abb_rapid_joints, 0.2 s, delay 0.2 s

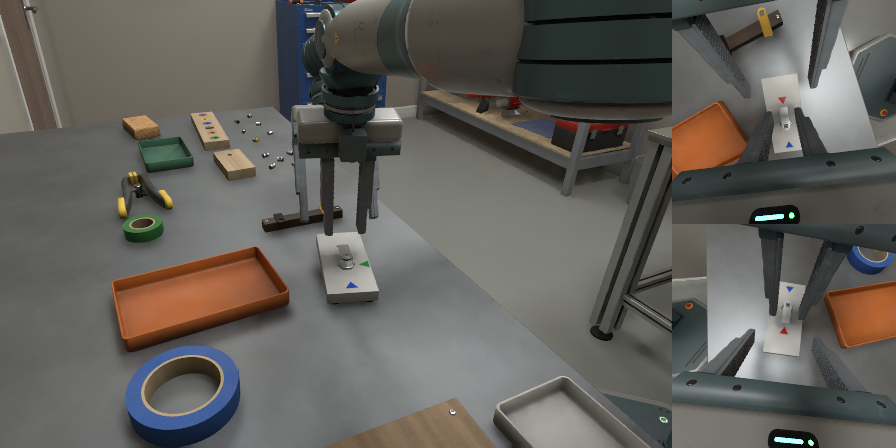R joints 75 -3 -77 53 -79 76 -65, 650 202 65, -25 52 -82, 90 43 0, 96. L joints 92 46 -101 101 91 -75 -11, 626 252 76, 4 -10 -99, -91 -42 0, 36. Torso joints 718. Camera 455 843 417, 26 -83 -48, -95 -31 2
T_ROB_R: MoveAbsJ [75.2,-2.9,-76.7,52.8,-79.0,75.8,-65.3], vmax, fine, tool0;
T_ROB_R: g_MoveTo 96.0;
T_ROB_L: MoveAbsJ [92.5,46.0,-100.9,100.6,91.1,-74.9,-10.7], vmax, fine, tool0;
T_ROB_L: g_MoveTo 36.0;
Set_torso [718.3];

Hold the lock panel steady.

T_ROB_R: MoveAbsJ [74.9,-2.7,-76.8,53.2,-79.1,75.4,-65.2], vmax, fine, tool0;
T_ROB_L: MoveAbsJ [92.3,46.1,-100.9,100.9,90.7,-74.6,-10.4], vmax, fine, tool0;
